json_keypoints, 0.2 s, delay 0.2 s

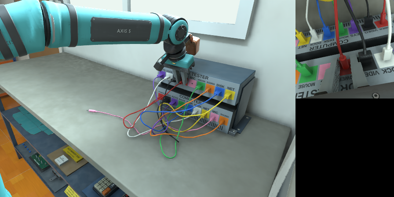R 741 -127 171, 43 0 -90, 0 100 0, 20. Base. Camera 98 -491 465, 68 57 -46, 65 -76 1
{"arm": {"points": [689.8, -126.6, 279.3, 741.1, -147.0, 170.9, 741.1, -106.8, 170.7]}, "base": [0.0, 0.0, 0.000]}

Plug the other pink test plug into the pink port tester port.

{"arm": {"points": [674.9, -123.7, 305.0, 727.8, -140.7, 196.8, 725.6, -100.5, 196.9]}, "base": [-0.3, 0.0, 0.000]}
